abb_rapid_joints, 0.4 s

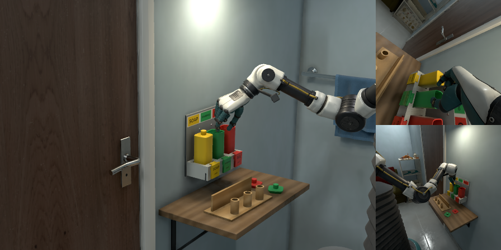R joints 25 36 92 49 -73 -46, 569 -412 239, 30 -22 -93, 74 66 8, 20, tips 15 23 124, 15 72 125, 6 43 74, -10 40 64, -21 39 59. Torso joints 452. Base. Camera 523 1442 753, 9 -96 -26, -100 -9 1
MoveAbsJ [25.4,35.8,92.2,48.9,-72.5,-45.6], vmax, fine, tool0;
g_MoveTo 19.6;
Set_thumb [15.0,22.8,124.1];
Set_index [14.8,71.5,125.0];
Set_middle [6.5,43.3,73.7];
Set_ring [-10.0,40.0,63.6];
Set_little [-21.2,38.5,58.7];
Set_torso [451.6];
Set_base [0.0,0.0,0.0];

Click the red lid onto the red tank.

MoveAbsJ [14.2,46.5,86.7,71.6,-65.3,-68.6], vmax, fine, tool0;
g_MoveTo 19.9;
Set_thumb [14.6,22.4,123.9];
Set_index [14.9,71.4,125.2];
Set_middle [6.4,43.4,74.0];
Set_ring [-10.0,40.0,65.9];
Set_little [-21.3,39.5,59.6];
Set_base [0.1,-0.1,0.0];
